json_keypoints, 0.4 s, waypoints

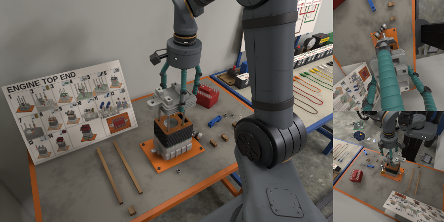R 517 -100 246, 1 0 -100, -86 -52 0, 107. Base. Camera 36 242 684, 65 -39 -65, -50 -87 2
{"arm": {"points": [516.5, -99.8, 365.7, 571.6, -67.5, 245.8, 462.6, -133.0, 245.5]}, "base": [0.0, 0.0, 0.000]}

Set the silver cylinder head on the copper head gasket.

{"arm": {"points": [516.2, -100.8, 342.5, 567.6, -69.7, 223.0, 466.2, -130.6, 222.1]}, "base": [0.0, -0.1, 0.000]}
